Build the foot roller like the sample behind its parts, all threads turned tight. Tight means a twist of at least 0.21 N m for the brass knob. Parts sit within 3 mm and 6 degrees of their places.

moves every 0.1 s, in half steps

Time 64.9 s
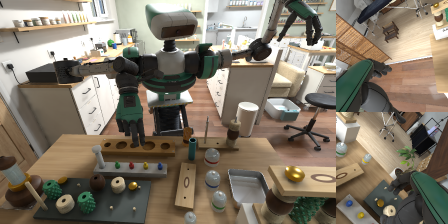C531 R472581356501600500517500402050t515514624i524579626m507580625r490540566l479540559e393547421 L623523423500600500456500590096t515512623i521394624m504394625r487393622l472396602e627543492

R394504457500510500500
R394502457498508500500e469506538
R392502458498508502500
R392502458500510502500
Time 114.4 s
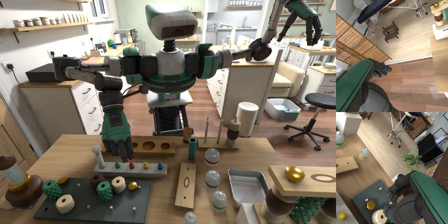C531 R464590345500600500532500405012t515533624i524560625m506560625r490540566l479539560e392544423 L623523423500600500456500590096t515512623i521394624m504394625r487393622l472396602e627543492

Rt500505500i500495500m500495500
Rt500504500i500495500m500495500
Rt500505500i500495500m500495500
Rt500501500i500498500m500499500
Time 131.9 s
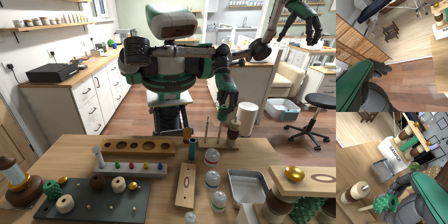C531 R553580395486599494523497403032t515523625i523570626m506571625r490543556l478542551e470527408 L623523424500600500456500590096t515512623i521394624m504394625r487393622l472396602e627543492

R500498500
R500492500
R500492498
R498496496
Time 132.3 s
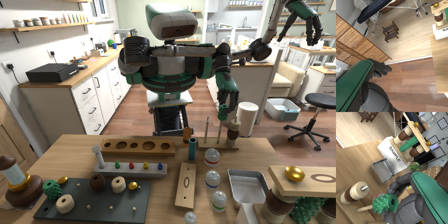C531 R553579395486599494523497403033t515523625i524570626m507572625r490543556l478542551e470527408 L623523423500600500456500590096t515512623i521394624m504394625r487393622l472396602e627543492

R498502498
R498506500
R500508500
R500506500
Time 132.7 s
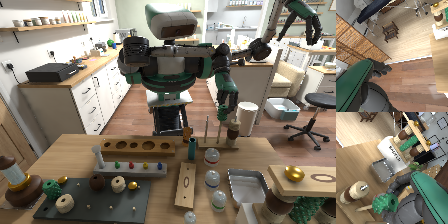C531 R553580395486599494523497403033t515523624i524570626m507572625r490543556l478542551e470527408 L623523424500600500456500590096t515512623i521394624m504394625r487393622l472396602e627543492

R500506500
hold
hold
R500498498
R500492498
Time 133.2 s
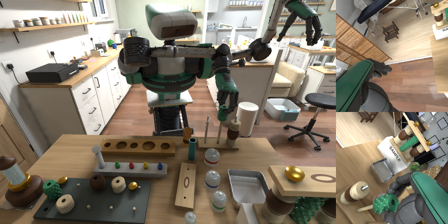C531 R553580395486599494523497403033t515523624i524570626m507572625r490543556l478542551e470527408 L623523424500600500456500590096t515512623i521394624m504394625r487393622l472396602e627543492

R500492498
R500496498
R498502498
R498506498
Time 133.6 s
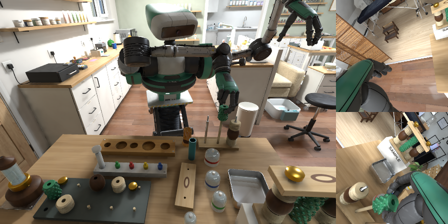C531 R553579394486599494523497403033t515523624i524570626m507572625r490543556l478542551e470527408 L623523423500600500456500590096t515512623i521394624m504394625r487393622l472396602e627543492

R500508500
R500508500
hold
hold
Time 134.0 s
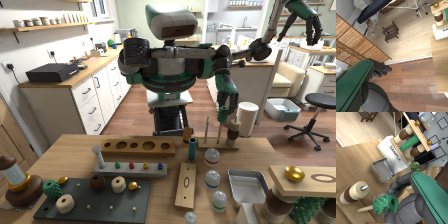C531 R552581394486599494523497403033t515523624i524570626m507572625r490543556l478542551e470528408 L623523423500600500456500590096t515512623i521394624m504394625r487393622l472396602e627543492

hold
R500520500
R500544500e504540485
R500566500e505556479
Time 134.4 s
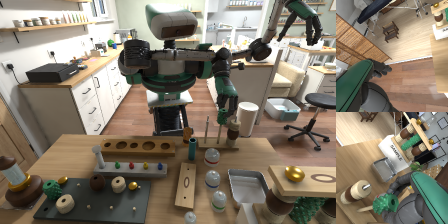C531 R552585394486599494523497403033t515523624i524570626m507572625r490543556l478542551e470531406 L623523424500600500456500590096t515512623i521394624m504394625r487393622l472396602e627543492

R498576498e505570479
R500574500e502574482
R498570500e502570486
R500558500e503560492
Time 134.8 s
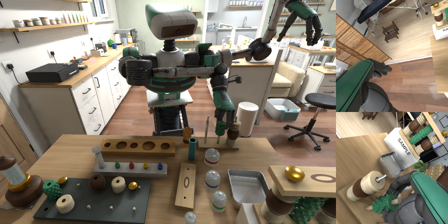C531 R552598394486599494523498403033t514523624i524570626m507572626r490543556l478542551e471545403 L623523423500600500456500590096t515512623i521394624m504394625r487393622l472396602e627542492

R500552500t504526492m499487496e501554494
R500542500e504542498
R498536500e500538498
R498526498e500532500
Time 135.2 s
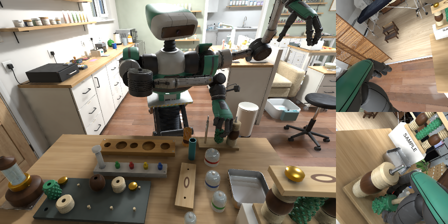C531 R552609394486599494523498403033t515523624i524570626m506572626r490543556l478542551e471554402 L623523423500600500456500590096t515512623i521394624m504394625r487393622l472396602e627542492

R498520500e500528500
Re500516500
R500504500
hold
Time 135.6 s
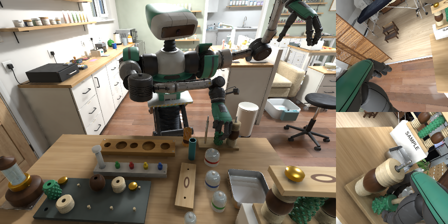C531 R552612394486599494523498403033t515523624i524570626m506572626r490543556l478542551e470558402 L623523423500600500456500590096t515512623i521394624m504394625r487393622l472396602e627542492

hold
Rt502520495i499489498m500491497
Rt501507499i500496499m500497499
R500498500t500499500i500501500m500501500
Rt500499500m500501500
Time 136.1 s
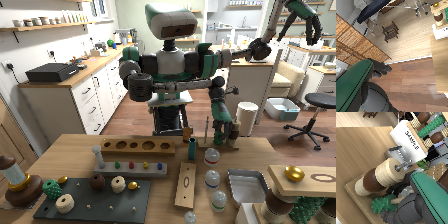C531 R552612394486599494523498403036t515522625i524572626m506573626r490543556l478542551e471558402 L623523423500600500456500590096t515512623i521394624m504394625r487393622l472396602e627542492

Rt500499500i499502500m500502500
Rt500498500i500502500m500502500
Rt500494500i500506500m500505500r500499501l500499501
Rr500500503
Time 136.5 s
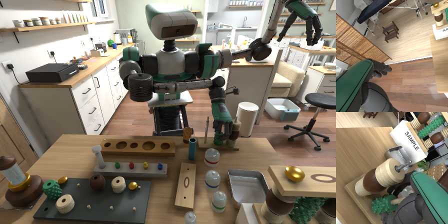C531 R552612394486599494523497403044t515518625i524576626m506577626r490543557l478541551e471558402 L623523423500600500456500590096t515512623i521394624m504394625r487393622l472396602e627542492

Rm500502500r500499504l501498505
Rt500499500r500499503l501499504
Rr500497504l501499506
Rr500498504
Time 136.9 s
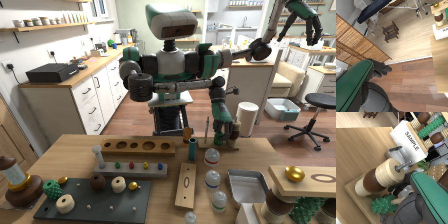C531 R552612394486599494523497403048t515515625i524578626m506578626r490540562l478539557e471558402 L623523423500600500456500590096t515512623i521394624m504394625r487393622l472396602e627542492

R498496500l501499504
R498478500r500500502l500500502
R500456500r500500502
R500428500r500500502
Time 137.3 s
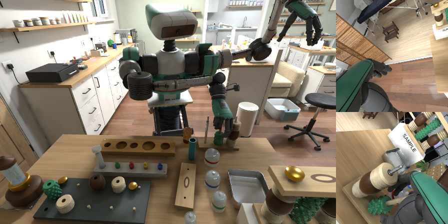C531 R552606393486599494523497403048t515515625i524578626m506578626r490540565l478539560e470557402 L623523423500600500456500590096t515512623i521394624m504394625r487393622l472396602e627542492

R498408500e498440502
R492394497l501500500e493404507
R483390492e481388512
R458402483502502500500e455406508 Le500498500
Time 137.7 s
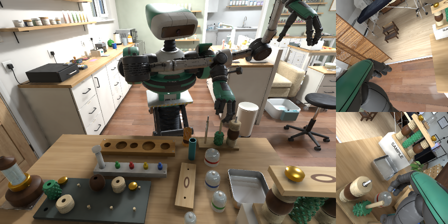C531 R550585392486599494523497403048t515515625i524578626m506578626r490540566l479539560e468540403 L623523423500600500456500590096t515512623i521394624m504394625r487393622l472396602e627542492

R430420475e431440499
R407454466502504498500e410480487
R396482459501508496500e397498487
R389502456502508498500
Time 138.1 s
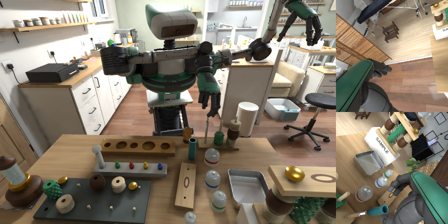C531 R531577386488599495519497402048t515515625i524578626m506578626r490540566l479539560e450533402 L623523423500600500456500590096t515512623i521394624m504394625r487393622l472396602e627542492

R389508456502506498500
R390512460502506498500
R390510460500506498500
R390510458500506498500e392516526
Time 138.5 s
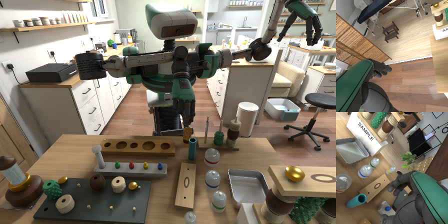C531 R508579378490599496516497401048t515515625i524578626m506578626r490540566l479539560e427537403 L623523423500600500456500590096t515512623i521394624m504394625r487393622l472396602e627542492

R390510458502506498500e396516536
R390510458502506498500e398526541
R388512458502506500500e409536544
R388512458500506500500e410536552
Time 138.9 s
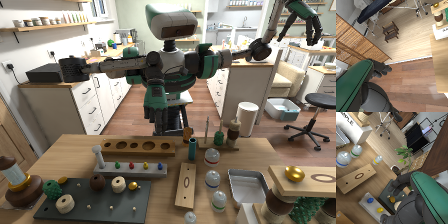C531 R486582370492600497511498401048t515515625i524578626m506578626r490540566l479539560e406543411 L623523423500600500456500590096t515512623i521394624m504394625r487393622l472396602e627543492

R390510460500506498500e417526559
R390510460500506498500
R390512460502506498500
R390510458502506498500
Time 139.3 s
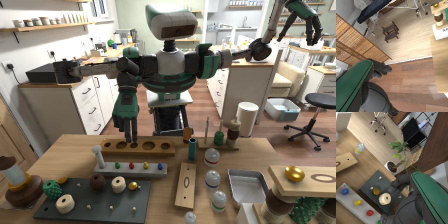C531 R463584362494600498507499400048t515515625i524578626m506578626r490540566l479539560e391548424 L623523423500600500456500590096t515512623i521394624m504394625r487393622l472396602e627543492

R388510458502506498500
R388510460500506498500
R388512460500506498500
R390512460500506498500
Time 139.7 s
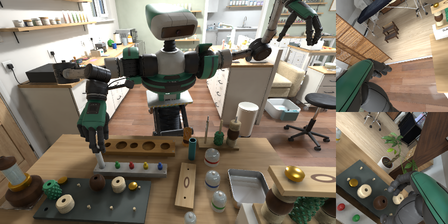C531 R441586354496600499503499400048t515515625i524578626m506578626r490540566l479539560e382552436 L623523423500600500456500590096t515512623i521394624m504394625r487393622l472396602e627543492

R390512460502506498500
R390510460500506498500
R390512460499506496500
R392510462499506496500
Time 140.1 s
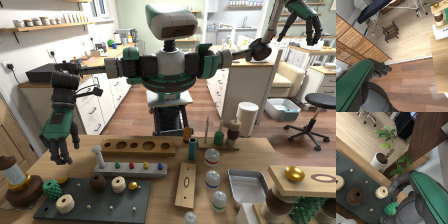C531 R418589345498600500499500400048t515515625i524578626m506578626r490540566l479539560e379554442 L623523423500600500456500590096t515512623i521394624m504394625r487393622l472396602e627543492

R399512465502506498500
R415522469
R436534476500504500500
R462540487
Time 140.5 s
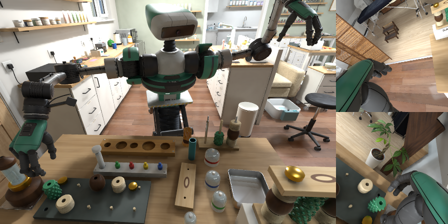C531 R402594340500600500496500400048t515515625i524578626m506578626r490540566l479539560e378555444 L623523423500600500456500590096t515512623i521394624m504394625r487393622l472396602e627543492

R483536496
R498522498
R502508500
hold
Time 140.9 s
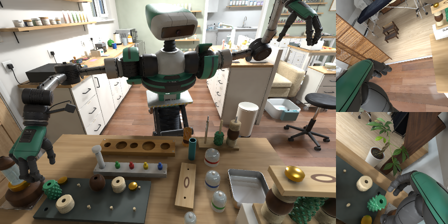C531 R401598339499600500496500400048t515515625i524578626m506578626r490540566l479539560e378556444 L623523423500600500456500590096t515512623i521394624m504394625r487393622l472396602e627543492

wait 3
R500500502
hold
hold
R500500500
hold
R500502498
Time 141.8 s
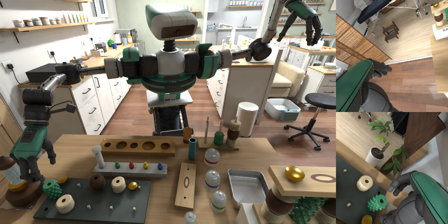C531 R401598340499600500496500400048t515515625i524578626m506578626r490540566l479539560e378556444 L623523423500600500456500590096t515512623i521394624m504394625r487393622l472396602e627543492

R501516490e501496494
R500532482e506496485
R500540482
R498546488
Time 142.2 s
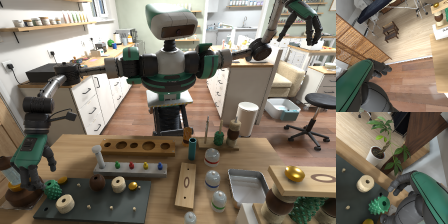C531 R401603337500600500496500400048t515515625i524578626m506578626r490540566l479539560e379556442 L623523423500600500456500590096t515512623i521394624m504394625r487393622l472396602e627542492

R499542494
R500536498
R500526500
R500518502
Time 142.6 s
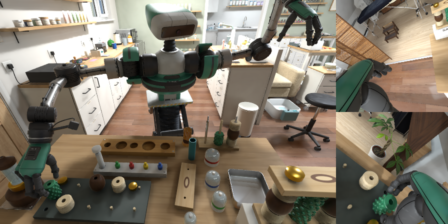C531 R401611336500600500496500400048t515515625i524578626m506578626r490540566l479539560e379557441 L623523423500600500456500590096t515512623i521394624m504394625r487393622l472396602e627542492

R500508500
R500502500
R500500500
hold
Rt500503500i500496500m500496500
Rt500506500i500494500m500494500
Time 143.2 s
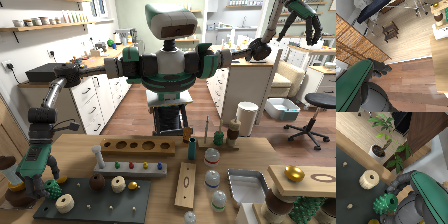C531 R401612336499600500496500400046t515516625i524577626m506577626r490540566l479539560e379557441 L623523423500600500456500590096t515512623i521394624m504394625r487393622l472396602e627542492

Ri500494500m500494500
Rt500505499i500493499m500494499
Rt500505499i500493499m500497499
Rt500500499i500497500m500499500
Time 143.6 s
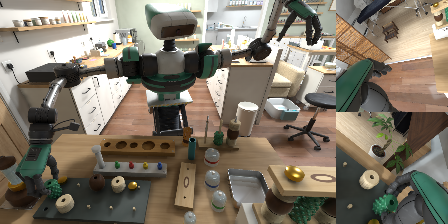C531 R401612336499600500496500400036t515520624i524570625m506571626r490540566l479539560e379557441 L623523423500600500456500590096t515512623i521394624m504394625r487393622l472396602e627542492

Rt501510498i499496499m500495498r500500499l500500499
Rt502520496i498492498m500491497r500500497l500500497
Rt503528493i498488497m500487496
Rt502526493r500500497l501500497
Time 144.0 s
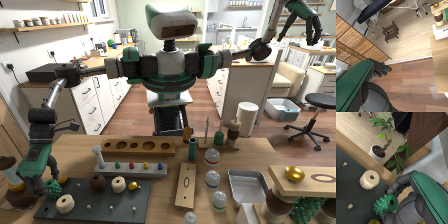C531 R401612336499600500496500400033t515522624i524569625m506571625r490540564l479539557e379557441 L623523423500600500456500590096t515512623i521394624m504394625r487393622l472396602e627542492

Rt502526493i499487497m499487496r500500497l501501498
Rm499486495l501501498
Rr500500497l500500498
hold
Rr500501497l500500498
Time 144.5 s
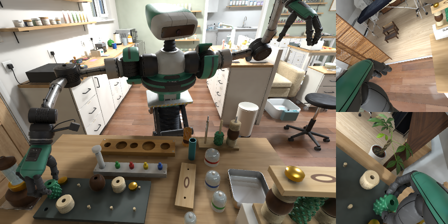C531 R401612336499600500496500400033t515522624i524569626m506570625r490540560l479540554e379557441 L623523423500600500456500590096t515512623i521394624m504394625r487393622l472396602e627542492

R500496500
R500480500
R500460500r500501498l500501498
R502434502
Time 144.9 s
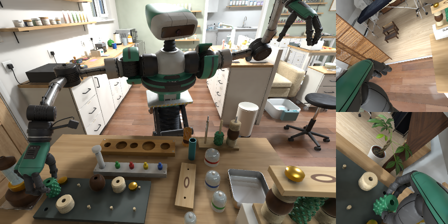C531 R401609336500600500496500400033t515522624i524569626m506570625r490541557l478540552e379557441 L623523423500600500456500590096t515512623i521394624m504394625r487393622l472396602e627542492

R506414503
R519400510500500498500r500502499l500501499
R537400517
R560416527500496500500
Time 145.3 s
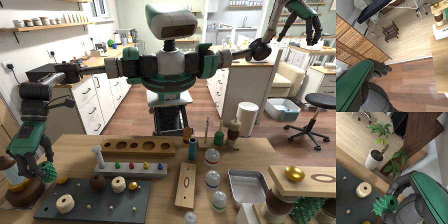C531 R404592337500600500496500400033t515522624i524569626m506570625r490542556l478542551e379554441 L623523423500600500456500590096t515512623i521394624m504394625r487393622l472396602e627542492

R581436536500492500500
R594458542502490500500
R599472546502492500500e501488492
R603484545500492500500e505486489
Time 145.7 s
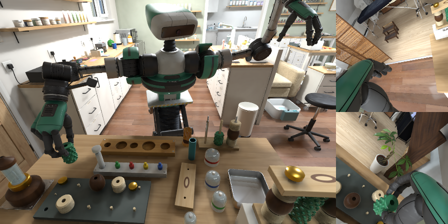C531 R423580346500600500502500400033t515522624i524569626m506570625r490543556l478542551e380552440 L623523423500600500456500590096t515512623i521394624m504394625r487393622l472396602e627542492

R603486547500492500500
R603486547502492498500
R603486547502492498500
R605486547500492498500
